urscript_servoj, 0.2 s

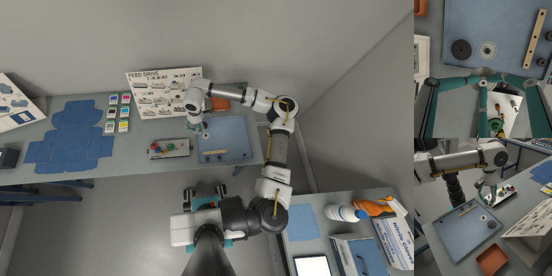R joints 100 26 -93 96 -86 89 90, 504 -3 914, 1 0 -100, -93 36 -1, 14, tips 0 -13 199, 12 7 199, -12 7 199. Torso joints 290. Base. Camera 108 -13 1789, 36 -4 -93, -12 -99 0
servoj([1.7526, 0.4596, -1.6219, 1.6689, -1.4965, 1.5535, 1.5793])
rq_move(234)
set_thumb([0.000, -0.013, 0.199])
set_index([0.012, 0.007, 0.199])
set_middle([-0.012, 0.007, 0.199])
set_torso([0.290])
set_base([0.000, 0.000, 0.0000])

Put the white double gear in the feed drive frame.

servoj([1.7474, 0.3162, -1.6119, 1.6770, -1.4889, 1.5476, 1.7307])
rq_move(255)
set_thumb([0.000, -0.003, 0.196])
set_index([-0.001, -0.001, 0.194])
set_middle([0.002, -0.001, 0.194])
